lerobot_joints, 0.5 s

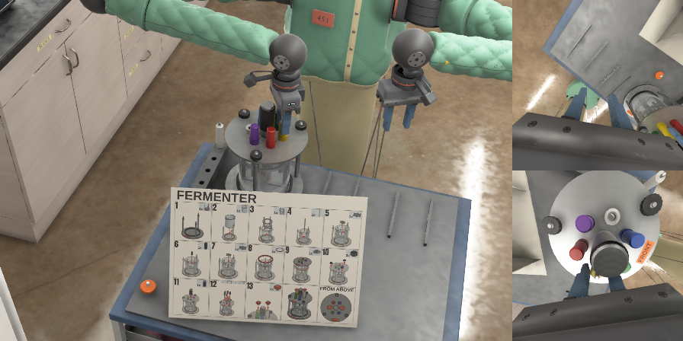R joints 108 38 -98 123 -77 85 145, 604 -56 236, 0 0 -100, -88 -47 0, 29. L joints 101 56 -83 127 104 -99 -80, 589 213 289, 0 0 -100, 46 -89 0, 40. Torso joints 712. Base. Camera 1897 185 1304, -71 -17 -68, -25 97 2
{"right_j1.pos": 108.1, "right_j2.pos": 38.3, "right_j3.pos": -97.9, "right_j4.pos": 123.1, "right_j5.pos": -76.8, "right_j6.pos": 85.0, "right_j7.pos": 145.4, "right_grip.pos": 26, "left_j1.pos": 101.1, "left_j2.pos": 56.1, "left_j3.pos": -83.2, "left_j4.pos": 127.2, "left_j5.pos": 104.3, "left_j6.pos": -98.7, "left_j7.pos": -80.0, "left_grip.pos": 36, "t1.pos": 712.3, "forward.pos": 0.0, "left.pos": 0.0, "turn_left.pos": 0.0}

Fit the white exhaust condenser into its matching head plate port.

{"right_j1.pos": 113.4, "right_j2.pos": 38.6, "right_j3.pos": -94.0, "right_j4.pos": 120.8, "right_j5.pos": -69.5, "right_j6.pos": 89.6, "right_j7.pos": 143.6, "right_grip.pos": 25, "left_j1.pos": 101.1, "left_j2.pos": 56.1, "left_j3.pos": -83.2, "left_j4.pos": 127.3, "left_j5.pos": 104.3, "left_j6.pos": -98.7, "left_j7.pos": -80.0, "left_grip.pos": 36, "t1.pos": 712.7, "forward.pos": 0.0, "left.pos": 0.0, "turn_left.pos": 0.0}
